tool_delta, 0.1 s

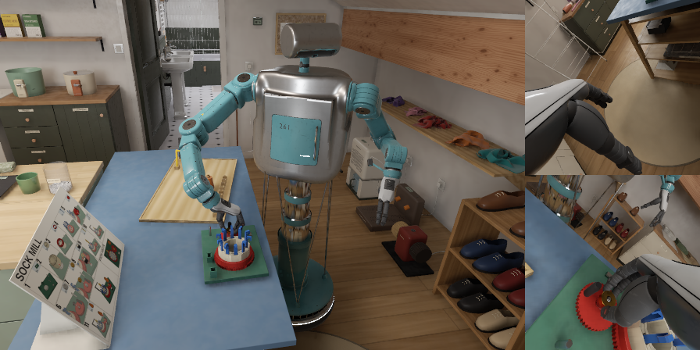R -106 738 1014, 0 100 0, 99 0 14, 20, tips 10 29 124, 25 63 125, 7 64 125. L 456 705 1092, 2 99 15, 29 -14 94, 96, tips 15 12 123, 21 -106 124, 4 -106 125. Base. Camera 794, 1 45 89, 100 -1 0

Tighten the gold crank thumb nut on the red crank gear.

R502500500500500506485t513525492i497489496m499487495 L500501500 B500500500
